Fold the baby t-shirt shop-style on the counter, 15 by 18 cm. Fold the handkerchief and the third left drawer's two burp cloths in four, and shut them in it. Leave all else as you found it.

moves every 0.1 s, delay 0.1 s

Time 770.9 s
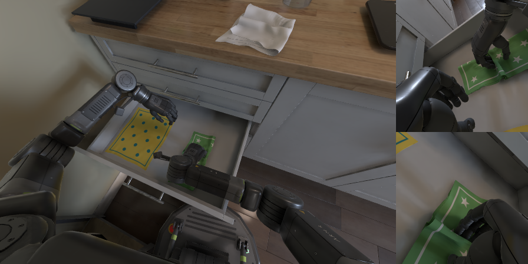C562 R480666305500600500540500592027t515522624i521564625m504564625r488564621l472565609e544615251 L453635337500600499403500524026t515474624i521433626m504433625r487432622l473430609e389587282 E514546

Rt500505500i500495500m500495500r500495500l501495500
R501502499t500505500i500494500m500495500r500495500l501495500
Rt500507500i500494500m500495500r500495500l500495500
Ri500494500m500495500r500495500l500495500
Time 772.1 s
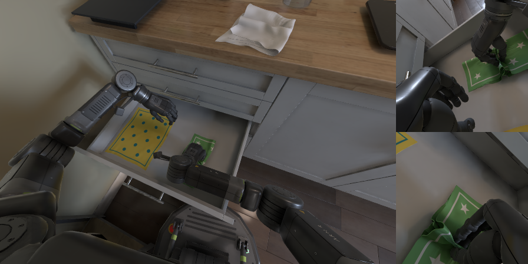C562 R480666305500600501540500592002t514533625i521550625m504551625r488548622l472549609e544615251 L453635337500600499403500524026t515474624i521433626m504433625r487432622l473430609e389587282 E514546

hold
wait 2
Ri499486494
hold
Rt503526490m500493496
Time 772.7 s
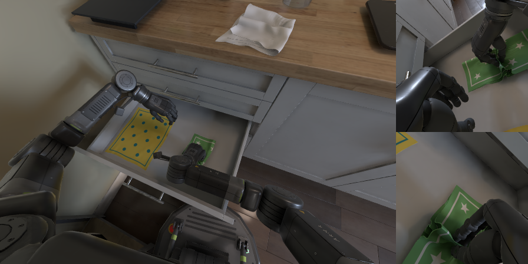C562 R480666305500600501540499592001t515534625i526548625m504552626r488548622l472549609e544615251 L453635337500600499403500524026t515474624i521433626m504433625r487432622l473430609e389587282 E514546

Ri493489495
hold
Rm501493497
Ri500486494
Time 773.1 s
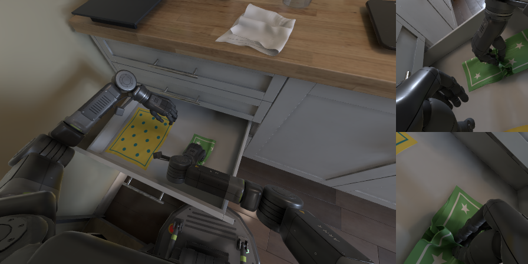C562 R480666305500600501540499592001t511534625i518549625m504551625r488548622l472549609e544615251 L453635337500600499403500524026t515474624i521433626m504433625r487432622l473430609e389587282 E514546

R502502498
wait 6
R501503499
hold
hold
R502502498
hold
hold
hold
R501496499
R501493499e502495507
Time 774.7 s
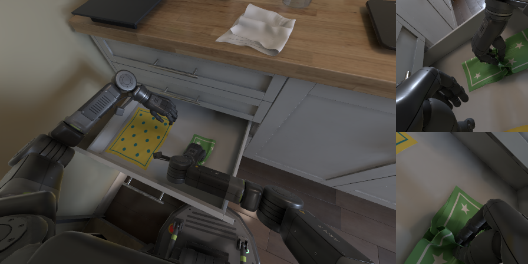C562 R480666305500600501540499592001t511534625i518549625m504551626r488548622l472549609e544615251 L453635337500600499403500524026t515474624i521433626m504433625r487432622l473430609e389587282 E514546

R501488499e504492513
R501484499e504492512
R500482499e502494509
R500482500e501493510
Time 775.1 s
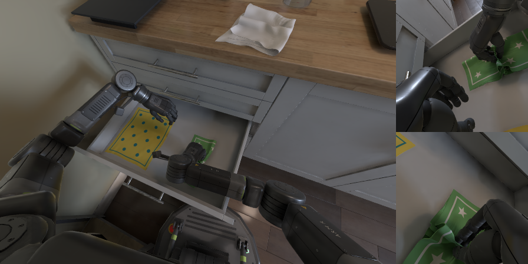C562 R481661305500600501540499592001t511534625i518549625m504551626r488548622l472549609e546613255 L453635337500600499403500524026t515474624i521433626m504433625r487432622l473430609e389587282 E514546

R500484500e502492511
R501487500e502492510
R501492499e501495506
hold
